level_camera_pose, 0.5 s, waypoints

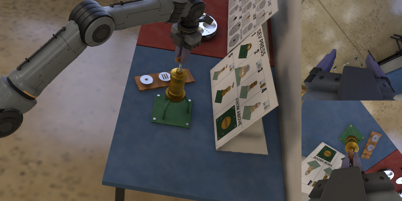R 194 1000 1148, -1 100 -1, -70 0 71, 13. L -718 953 925, 0 100 0, 82 0 57, 94. Base. Camera 1277, 6 73 68, 100 -9 0
R549750537499600499430500571013 L320738481500600500582500557094 B500500500

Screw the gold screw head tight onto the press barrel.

R549750538500600499530500595001 L321738481500600500582500557094
